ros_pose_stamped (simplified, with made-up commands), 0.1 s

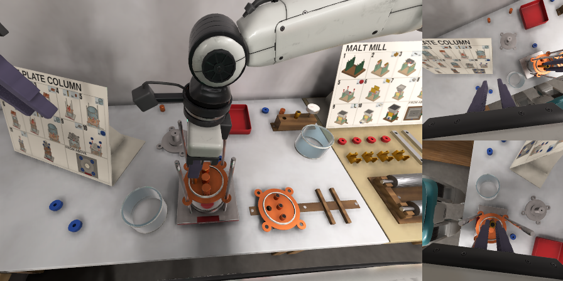R 350 20 175, 0 18 -98, 100 0 0, 17. L 403 279 320, 13 -4 -99, -25 -97 0, 29. Base. Head -4 51. Camera 146 -5 522, 63 -4 -78, -7 -100 0
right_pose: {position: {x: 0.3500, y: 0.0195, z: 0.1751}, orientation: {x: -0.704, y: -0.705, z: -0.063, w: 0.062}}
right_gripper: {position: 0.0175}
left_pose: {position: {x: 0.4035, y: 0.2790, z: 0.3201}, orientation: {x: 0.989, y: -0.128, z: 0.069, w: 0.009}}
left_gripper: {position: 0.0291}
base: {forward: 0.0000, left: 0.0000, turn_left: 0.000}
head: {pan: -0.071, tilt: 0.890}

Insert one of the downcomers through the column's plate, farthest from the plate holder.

right_pose: {position: {x: 0.3500, y: 0.0195, z: 0.1561}, orientation: {x: -0.704, y: -0.705, z: -0.063, w: 0.062}}
right_gripper: {position: 0.0106}
left_pose: {position: {x: 0.4035, y: 0.2791, z: 0.3200}, orientation: {x: 0.989, y: -0.128, z: 0.069, w: 0.009}}
